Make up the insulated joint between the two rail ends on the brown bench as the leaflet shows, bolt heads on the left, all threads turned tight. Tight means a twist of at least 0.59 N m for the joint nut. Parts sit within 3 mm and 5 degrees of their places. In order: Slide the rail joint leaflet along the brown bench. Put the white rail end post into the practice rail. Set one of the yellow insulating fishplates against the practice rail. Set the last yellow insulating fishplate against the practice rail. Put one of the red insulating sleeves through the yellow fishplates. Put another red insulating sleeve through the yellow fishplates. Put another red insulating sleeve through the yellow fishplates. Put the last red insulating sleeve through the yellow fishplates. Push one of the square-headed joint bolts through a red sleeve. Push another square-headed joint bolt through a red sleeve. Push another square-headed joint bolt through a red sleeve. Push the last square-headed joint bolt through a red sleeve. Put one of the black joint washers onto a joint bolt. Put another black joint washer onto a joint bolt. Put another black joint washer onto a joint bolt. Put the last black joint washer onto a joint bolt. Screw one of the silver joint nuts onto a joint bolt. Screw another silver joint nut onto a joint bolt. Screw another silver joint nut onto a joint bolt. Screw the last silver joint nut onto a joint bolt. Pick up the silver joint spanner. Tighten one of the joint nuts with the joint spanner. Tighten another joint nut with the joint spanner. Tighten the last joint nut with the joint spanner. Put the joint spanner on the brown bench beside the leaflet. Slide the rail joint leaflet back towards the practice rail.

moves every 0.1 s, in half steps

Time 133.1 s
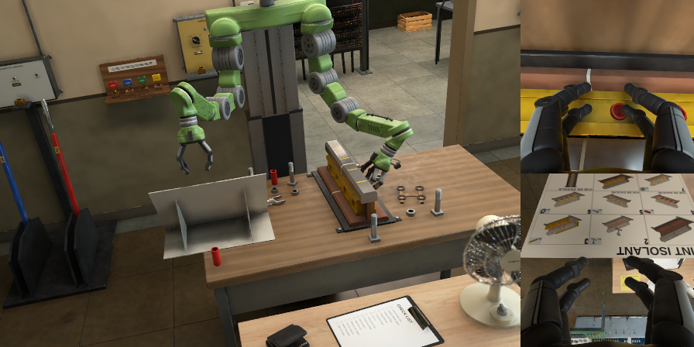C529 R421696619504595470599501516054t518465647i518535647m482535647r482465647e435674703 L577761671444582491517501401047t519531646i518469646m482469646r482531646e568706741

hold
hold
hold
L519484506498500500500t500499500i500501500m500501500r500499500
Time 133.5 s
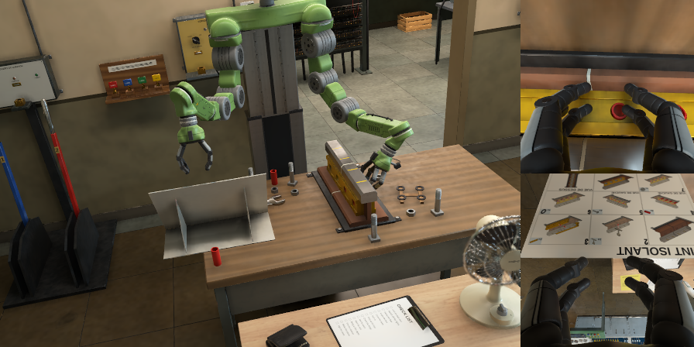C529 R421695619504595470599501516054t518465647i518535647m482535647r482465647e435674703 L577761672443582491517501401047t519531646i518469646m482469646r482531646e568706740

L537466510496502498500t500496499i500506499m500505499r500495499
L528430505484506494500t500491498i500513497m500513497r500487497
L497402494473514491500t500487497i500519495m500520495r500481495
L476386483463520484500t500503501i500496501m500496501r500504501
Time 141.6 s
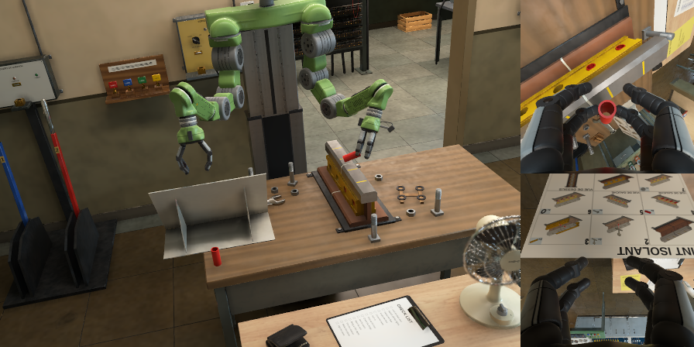C529 R421696619505595470599500516054t518465647i518535647m482535647r482465647e435674703 L576726672463586464478455414043t519530646i518470646m482481644r482519644e558706753

L586524561548488521500
L578552564548472523500
L555578572546464523500
L535592572539464516500
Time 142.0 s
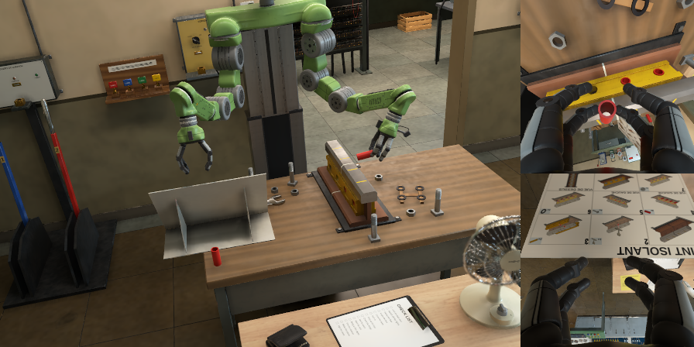C529 R421696619505595470599500516054t518465647i518535647m482535647r482465647e435674703 L591737686453587484501482402043t519530646i518470646m482481644r482519644e566698750

L524602565533468509500
Re500502498 L521606550528474505500e503524508
L501586528520484500500
L475558508
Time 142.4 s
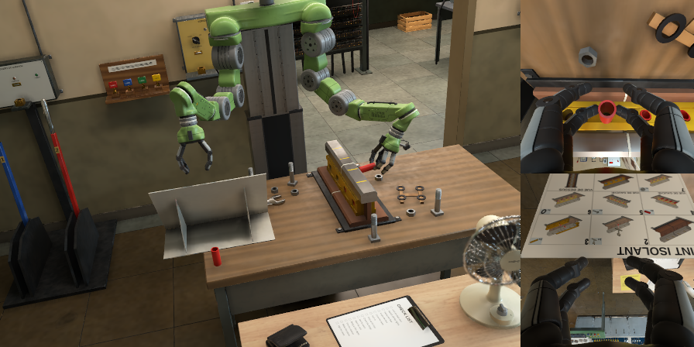C529 R421695619505595470599500516054t518465647i518535647m482535647r482465647e435674703 L593755694451587491516499401043t519530646i518470646m482481644r482519644e567702752

L470528497502498496500
L484510498
L496500502
hold
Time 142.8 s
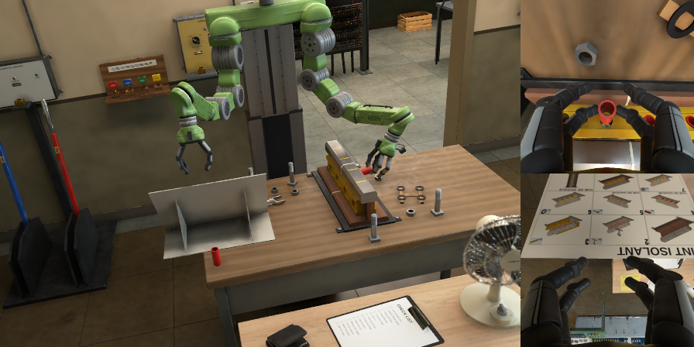C529 R420696619505595470599500516054t518465647i518535647m482535647r482465647e435675703 L589759694453588492517500401043t519530646i518470646m482481644r482519644e564705753

hold
hold
hold
hold
L492498501500498502500
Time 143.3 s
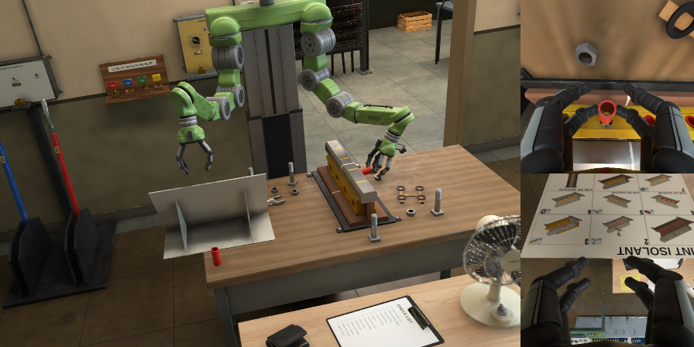C529 R421696619504595470599501516054t518465647i518535647m482535647r482465647e435675703 L590759694453588492517500401043t519530646i518470646m482481644r482519644e564705753

L486498501500498504500
L484498498
L486500499
L490500501
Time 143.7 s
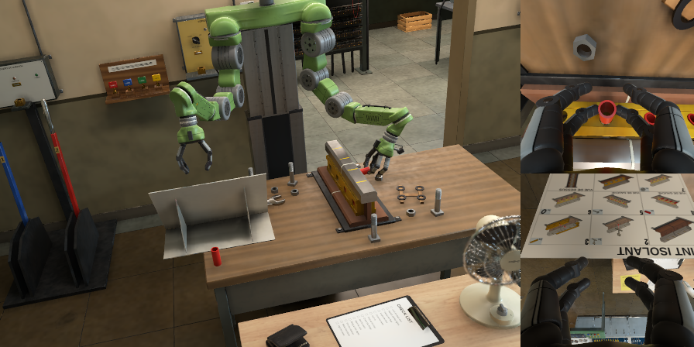C529 R421695619504595470599501516054t518465647i518535647m482535647r482465647e435675703 L587759693451587491518500402043t519530646i518470646m482481644r482519644e563705754

L492500501500500502500
L496498502497500506500
L498500502497500508500
L498504502497500510500
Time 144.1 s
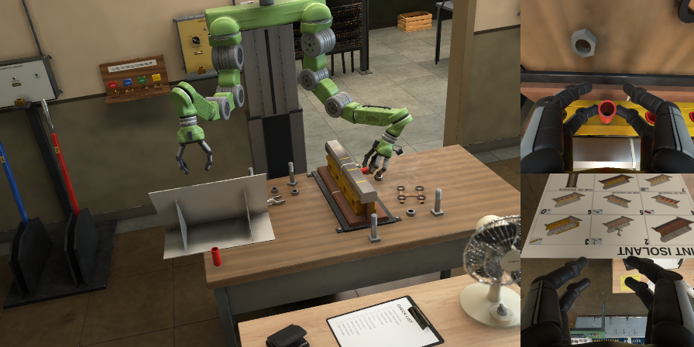C529 R421696619505595470599500516054t518465647i518535647m482535647r482465647e435675703 L586759693449585490518500402043t519530646i518470646m482481644r482519644e563705754

L494508501499500512500
L492510499499500514500
L492510497496500516500
L494506499
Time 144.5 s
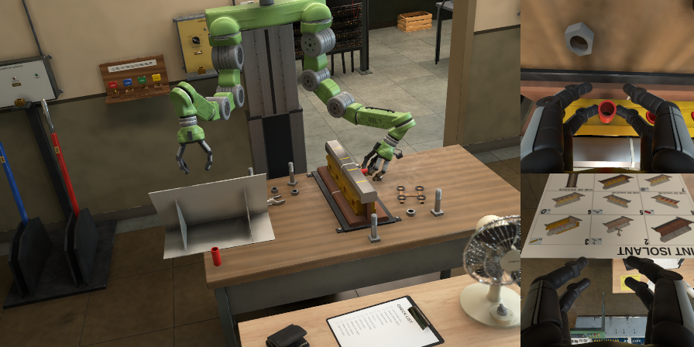C529 R421696619505595470599500516054t518465647i518535647m482535647r482465647e435675703 L584761693441580489518500402043t519530646i518470646m482481644r482519644e565705753

hold
L498498502500500500500
hold
L500500502
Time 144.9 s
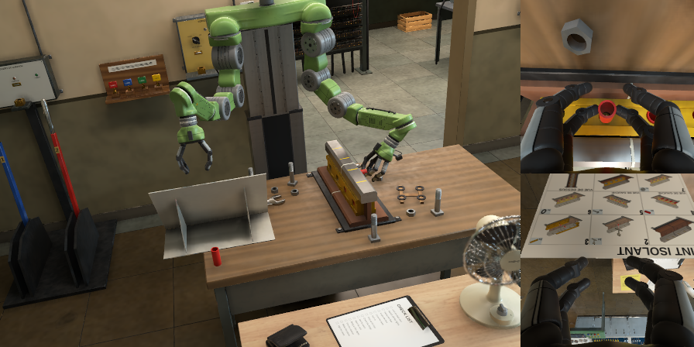C529 R421695619505595470599500516054t518465647i518535647m482535647r482465647e435675703 L583761692439579489518500402043t519530646i518470646m482481644r482519644e566705752

hold
L500498502500502500500
L494498497500506500500
L488500495500510500500
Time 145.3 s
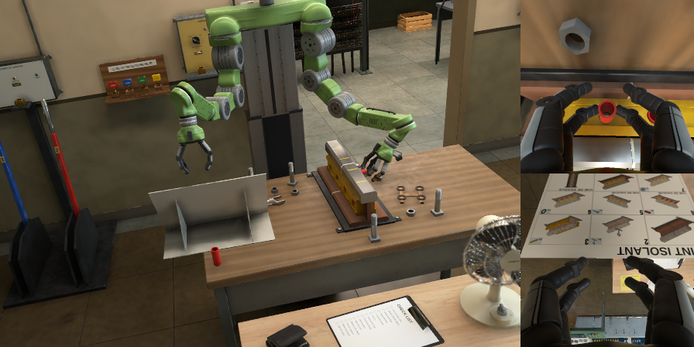C529 R421695619504595470599501516054t518465647i518535647m482535647r482465647e435675703 L583761692439579491515500401043t519530646i518470646m482481644r482519644e566705752

L484500494500510500500
L484498498
L488494501501500494500
L494492501501498492500
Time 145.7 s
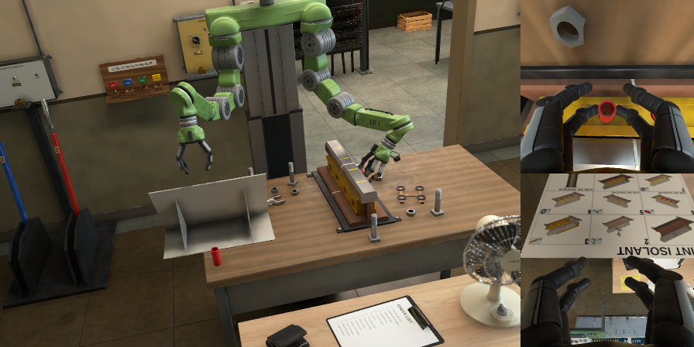C529 R421696619504595470599501516054t518465647i518535647m482535647r482465647e435675703 L580761691441580493512500401043t519530646i518470646m482481644r482519644e565705752

L498496502500500498500
L498504502499500508500
L498508502499500514500
L500508500499500514500
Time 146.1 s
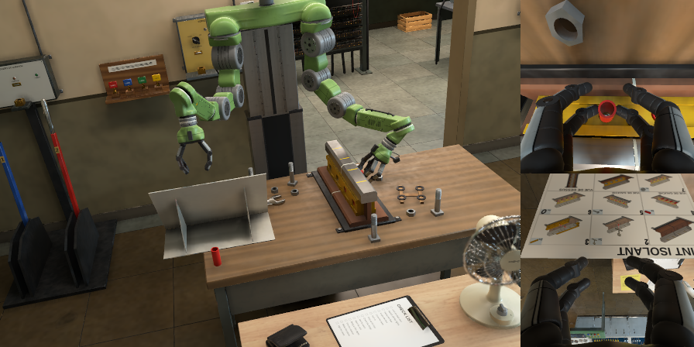C529 R420696619505595470599500516054t518465647i518535647m482535647r482465647e435675703 L580762691437577493512500401043t519530646i518470646m482481644r482519644e565705751

L500500502500500504500
L498492502501500492500
L496490504501500486500
L496490502499500486500
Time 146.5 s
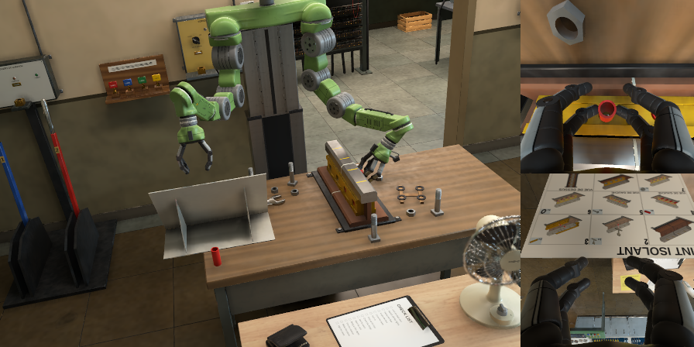C529 R421695619504595470599501516054t518465647i518535647m482535647r482465647e435675703 L580761691440580493512500401043t519530646i518470646m482481644r482519644e564705752

L498498502500500496500
L500504502499500508500
L500508502499500514500
L500506502499500514500
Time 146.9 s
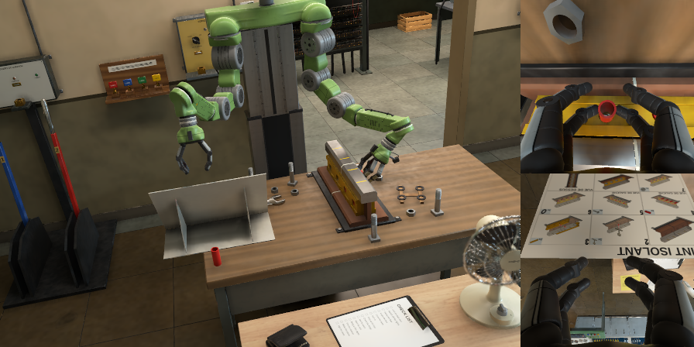C529 R421696619505595470599500516054t518465647i518535647m482535647r482465647e435675703 L579762691437577493512500401043t519530646i518470646m482481644r482519644e565705751

L498500502500500504500
L496494502501500494500
L488492501501498492500
L480496502
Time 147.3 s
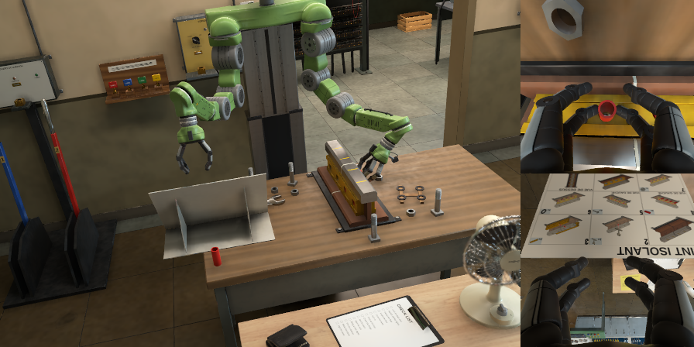C529 R421695619504595470599501516054t518465647i518535647m482535647r482465647e435675703 L578761691438578492513501401043t519530646i518470646m482481644r482519644e564705752

L476500502500498498500
L478500502500498500500
L486498501
hold
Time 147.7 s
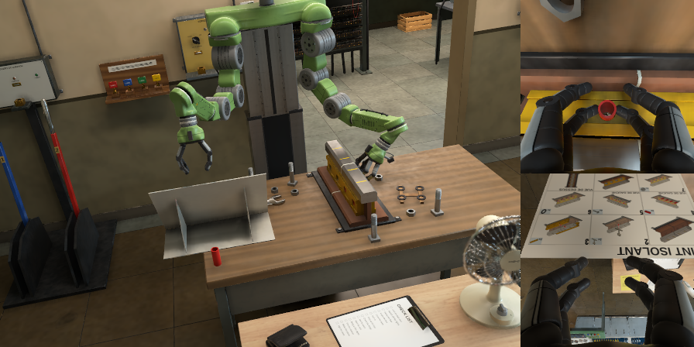C529 R421696619505595470599500516054t518465647i518535647m482535647r482465647e435675703 L574762691439579492514501401043t519530646i518470646m482482644r482519644e561706754

hold
hold
Lm500509497r500491497
Lm500501500r500499500
Lt500501500i500499500m500499500r500501500
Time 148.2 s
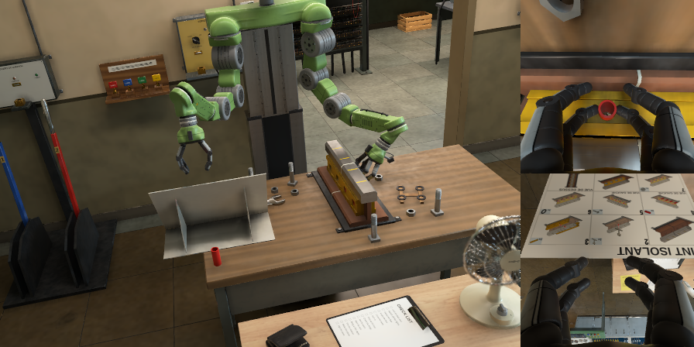C529 R421696619505595470599500516054t518465647i518535647m482535647r482465647e435675703 L574762691439578492514501401043t519530646i518470646m482481645r482521645e561706754

Lt500502500i500498500m500498500r500501500
Lt500503500i500497500m500498500r500501500
Lt500502500i500498500r500501500
Lt500499500i500499500
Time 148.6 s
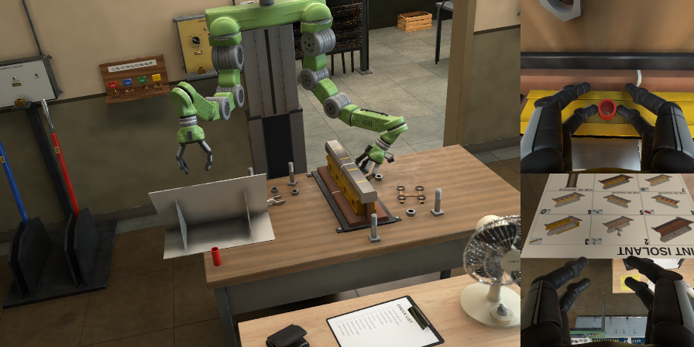C529 R421696619505595470599500516054t518465647i518535647m482535647r482465647e435675703 L574761691439578492514501401048t519532646i518468646m482478645r482522645e561706754

Lt500499500m500493501r500507501
L512500503m500492501r500508501
L531500507m500492501r500507501
L535498508r500505501
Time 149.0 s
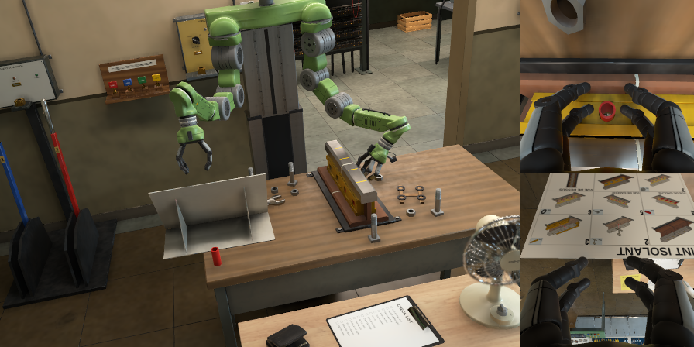C529 R420696619505595470599500516054t518465647i518535647m482535647r482465647e435675703 L578762692438578492514501401047t519532646i518468646m482471646r482529646e563705753

L521498506m500497501
hold
hold
hold
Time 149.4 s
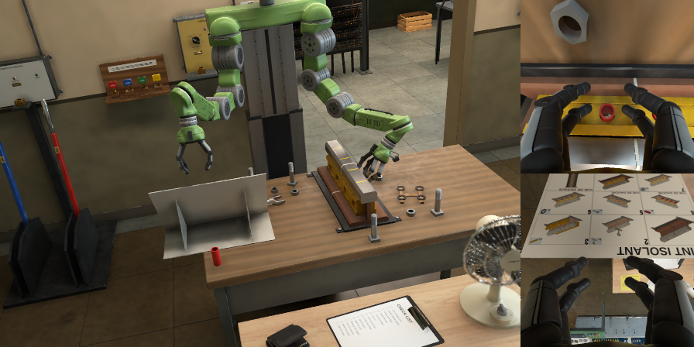C529 R421695619504595470599501516054t518465647i518535647m482535647r482465647e435675703 L579761692438578492514501401047t519532646i518468646m482468647r482531647e564705752

hold
L504498484499496492500
L503496470499494486500
L493494473
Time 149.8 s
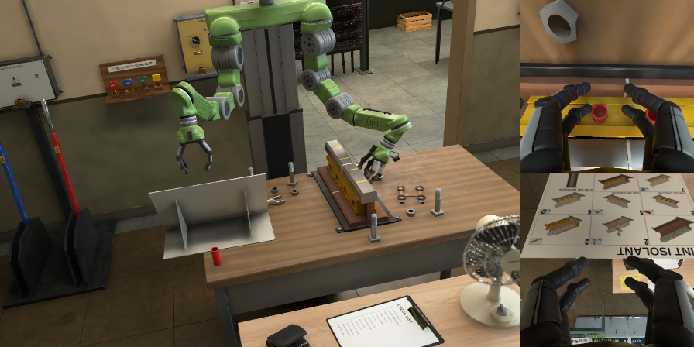C529 R421695619504595470599501516054t518465647i518535647m482535647r482465647e435675703 L580761688443582490516500401047t519532646i518468646m482468647r482531647e564705752

L479496488500498496500
L470498495
L472498497
L482498500
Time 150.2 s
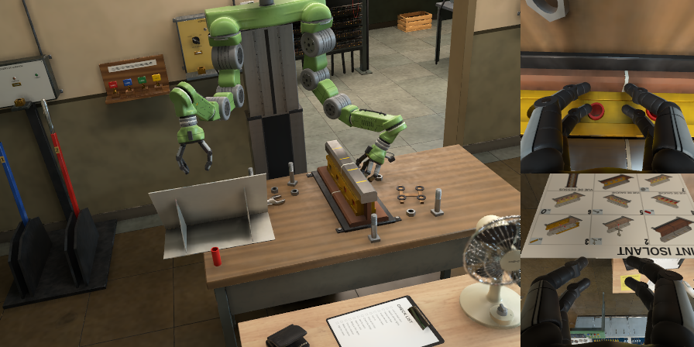C529 R420696619505595470599500516054t518465647i518535647m482535647r482465647e435675703 L575761686444583490517500401047t519532646i518468646m482468647r482531647e561706752

hold
L496500502
hold
hold
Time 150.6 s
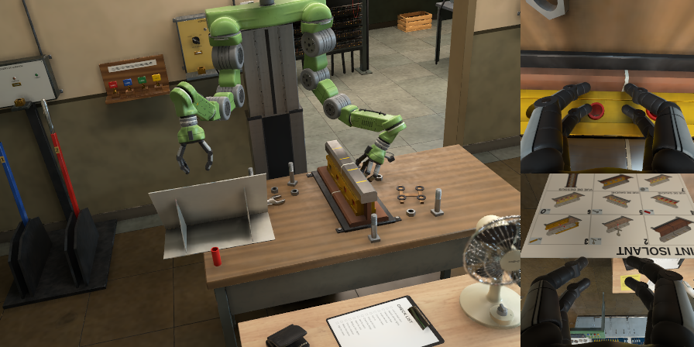C529 R421695619504595470599501516054t518465647i518535647m482535647r482465647e435675703 L575761686444582490517500401047t519532646i518468646m482468647r482531646e561706753

R489500509500504498500 L523486506500500500500t500498500i500502500m500502500r500499500
R480500516500508498500 L547468509502496502500t500496499i500506499m500506499r500494499
R470500523500512496500 L548432501510482505500t500491498i500513497m500514497r500486497
R467498527503516494500 L529402491517470508500t500500501i500500501m500499500r500500501
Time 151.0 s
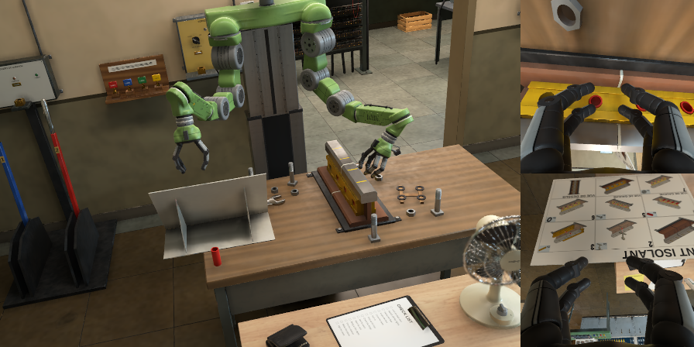C529 R416696622504595470600498510054t518465647i518535647m482535647r482465647e433675705 L582752686443582489525504403033t518525645i518476645m482477645r482523645e565702751

R459498532503520494500 L498390478521460510500t500503501i500496501m500495501r500505501
R454500534503524492500 L469396467525454513500
R450500535503528492500 L436414455531450515500r500503500
R450500535505532490500 L414430451536448520500m500499500
